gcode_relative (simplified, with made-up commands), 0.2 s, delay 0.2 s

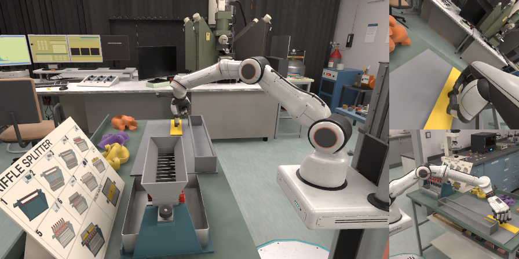R 605 -608 29, -1 -1 -100, 3 -100 1, 3, tips 24 47 154, 26 83 156, 9 61 96, -14 58 86, -30 57 77. Base. Camera 562 785 509, -4 -94 -35, -100 4 1

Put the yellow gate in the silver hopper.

G91 G1 X-0.2 Y3.8 Z22.0 A0.0 B0.0 C0.0 S0.0
M100 (middle) 0.0 0.6 -1.3
M100 (ring) -0.4 0.3 -0.9
M100 (little) -0.3 0.4 -1.1
